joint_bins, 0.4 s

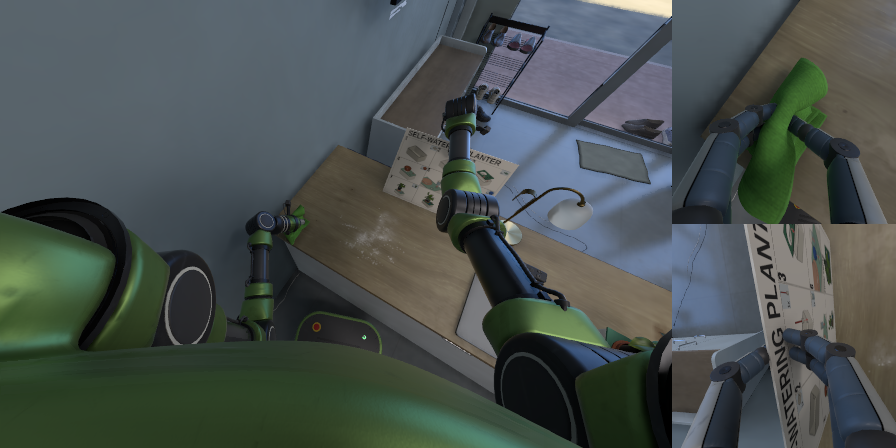R joints 1 53 46 150 59 22, 824 -314 260, 4 -28 -96, -93 34 -14, 2, tips 0 -9 145, 12 7 146, -12 12 146. L joints 18 -10 102 44 -73 59, 515 279 52, 56 13 -82, 13 -99 -7, 9, tips 0 9 144, 12 -13 148, -12 -21 144. Torso joints 649. Base. Head 11 62. Camera 97 13 885, 46 9 -88, 19 -98 0

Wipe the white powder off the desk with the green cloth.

128 128 128 128 128 128 0 128 128 128 128 128 128 128 128 128 128 128 135 127 123 133 0 128 128 128 128 128 128 128 128 128 128 128 128 128 128 128
